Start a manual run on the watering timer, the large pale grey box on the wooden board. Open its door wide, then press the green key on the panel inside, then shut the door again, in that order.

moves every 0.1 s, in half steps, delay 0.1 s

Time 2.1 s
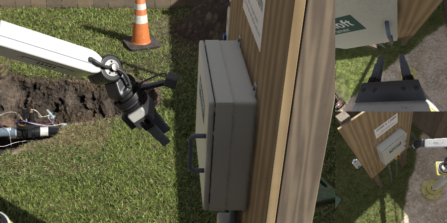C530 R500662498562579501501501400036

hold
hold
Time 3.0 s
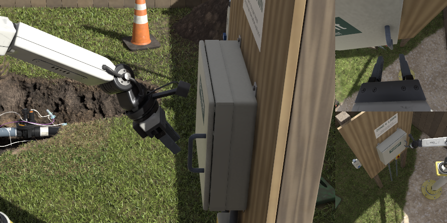C530 R507667498561579501502500400036

R535526498
R525518500
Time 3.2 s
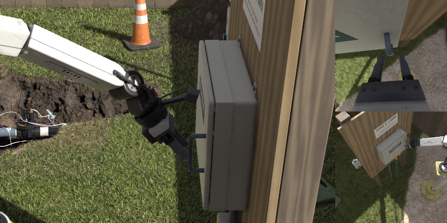C530 R512671498561579501502500400036

R515510499
hold
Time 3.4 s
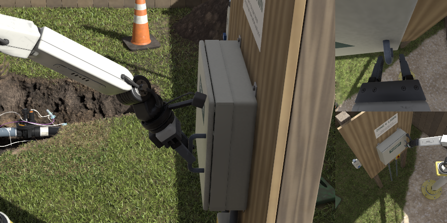C530 R515673498561579501502500400036

hold
R498500501500502500464
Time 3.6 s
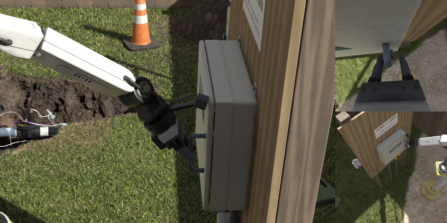C530 R515673498561579501502500400036

hold
hold
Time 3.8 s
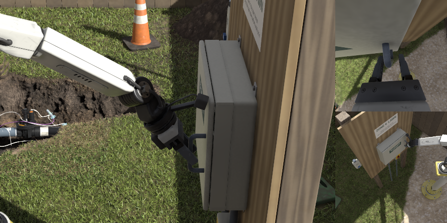C530 R515673498561579501501500400023

R501500497
hold
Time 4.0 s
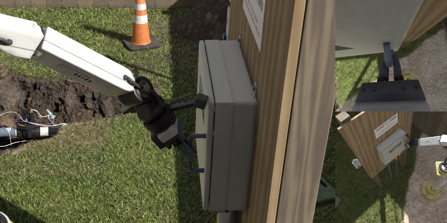C530 R515673498561579501501500400009

hold
R483500500500502500500
R461500503500504500500
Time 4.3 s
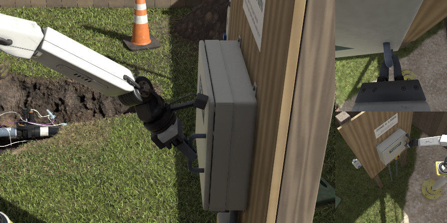C530 R515673498562579501501500400010

R432500511499508498500
R415500519499510498500
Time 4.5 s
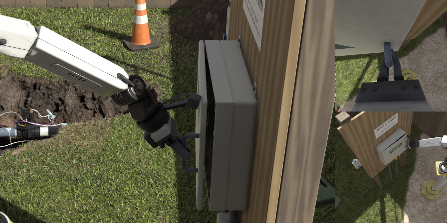C530 R508673499562578498497500400010

R410500527500510500500
R408500534500510500500
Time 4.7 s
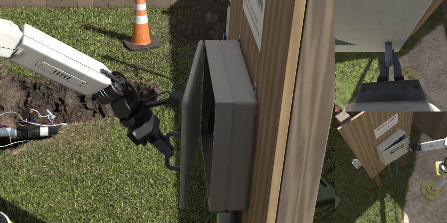C530 R500673501563578496493500400010

R409500542500510500500
R413500547500512500500
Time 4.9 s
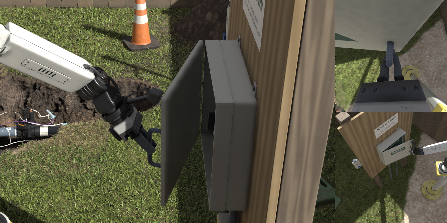C530 R488673506563578492487500401010

R417500554500512500500
R422500561498510501500
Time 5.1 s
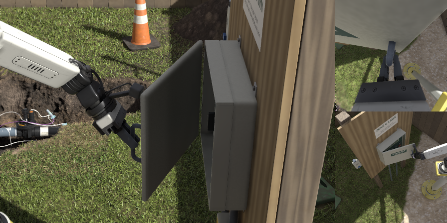C530 R481673510563577490483500401010

R426500568498510501500
R430500573498510501500
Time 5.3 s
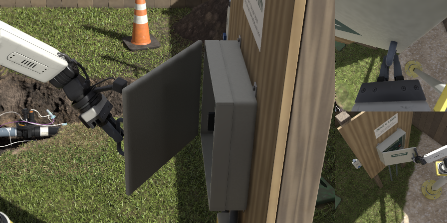C530 R471673518563577486477501403010

R436500579498510501500
R442500583498510501500
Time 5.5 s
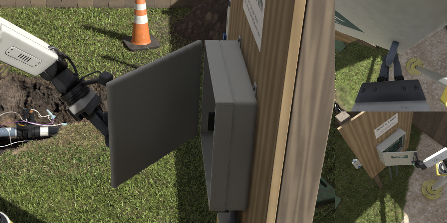C530 R465673524563576483473501404010

R448500590499510503500
R455500592499510503500
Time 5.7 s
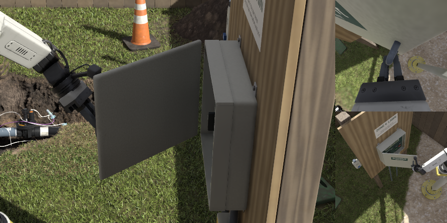C530 R459673532562576480468501405010

R463500595499508503500
R471500599499510503500
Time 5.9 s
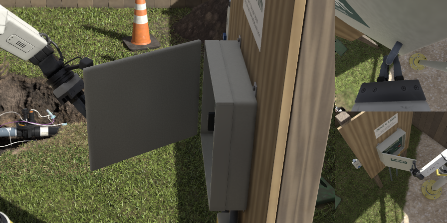C530 R454673542561576477464501407010

R478500601498510501500
R485500603498510501500
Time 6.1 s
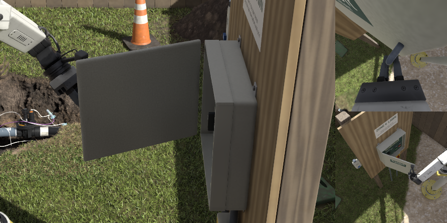C530 R450673552560575474459501409010

R493500602498510501500
R501500601498510501500
